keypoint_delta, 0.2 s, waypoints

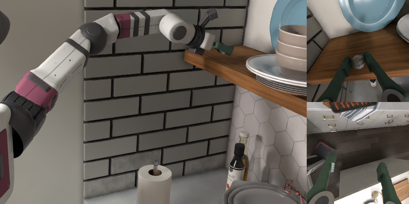R -208 345 356, 41 90 -15, 6 -19 -98, 100. L 237 283 1300, 78 34 52, 55 0 -84, 30. Camera 863, 2 34 94, 100 -6 0

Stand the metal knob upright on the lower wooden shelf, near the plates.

R500500500 L507502505495500508505500491
